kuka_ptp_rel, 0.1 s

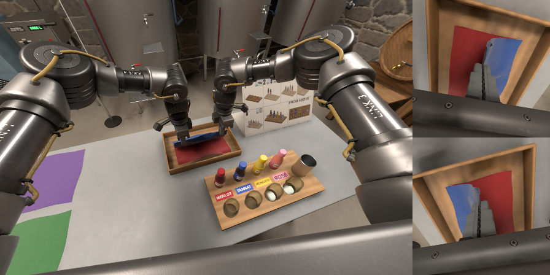R joints 100 11 -120 80 -64 15 59, 585 -134 91, 0 0 -100, -98 -19 0, 2. L joints 99 1 -115 80 -67 13 91, 551 43 91, 0 0 -100, 98 19 0, 2. Torso joints 778. Base. Camera 126 -9 618, 63 -7 -77, -12 -99 0

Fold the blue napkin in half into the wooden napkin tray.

R: PTP_REL {A1 -0.42, A2 0.48, A3 0.12, A4 1.18, A5 0.17, A6 -0.96, A7 0.62}
R: GRIP(0.0)
L: PTP_REL {A1 -0.51, A2 0.16, A3 0.05, A4 0.94, A5 0.17, A6 -0.89, A7 0.72}
L: GRIP(1.2)
